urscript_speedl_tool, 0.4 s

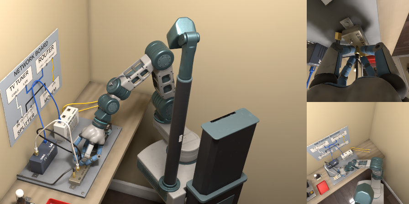R -208 1244 1204, -38 81 -44, 16 -41 -90, 30, tips 0 -23 157, 23 0 157, 0 26 158, -23 0 158. Base. Camera 1312, 4 61 79, 100 -7 0

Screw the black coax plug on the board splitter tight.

speedl(in_tool([0.001, -0.007, 0.006, -0.36, 0.34, -0.69]), a=5)
rq_move(210)
set_thumb([0.000, 0.000, 0.000])
set_index([0.000, 0.000, 0.000])
set_middle([0.000, -0.007, -0.001])
set_ring([0.000, 0.000, 0.000])
set_base([0.000, 0.000, 0.000])
